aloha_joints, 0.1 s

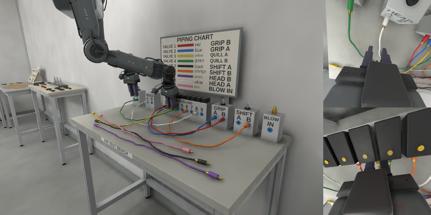R joints 2 -3 -12 75 -20 -64 -3, 437 -70 60, 15 23 -96, 56 -82 -11, 20. L joints -6 24 -63 108 28 -84 82, 235 75 117, 13 7 -99, 70 -71 5, 27. Torso joints 725. Base. Camera 215 -1103 344, 15 95 -26, 99 -16 -3
[-0.098, 0.415, -1.098, 1.883, 0.496, -1.461, 1.430, 0.28, 0.030, -0.051, -0.217, 1.302, -0.347, -1.120, -0.044, 0.22, 0.725, 0.000, 0.000, 0.000]

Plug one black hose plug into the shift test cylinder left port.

[-0.098, 0.415, -1.099, 1.883, 0.496, -1.461, 1.431, 0.28, -0.014, -0.053, -0.184, 1.402, -0.368, -1.187, -0.023, 0.22, 0.725, 0.000, 0.000, 0.000]
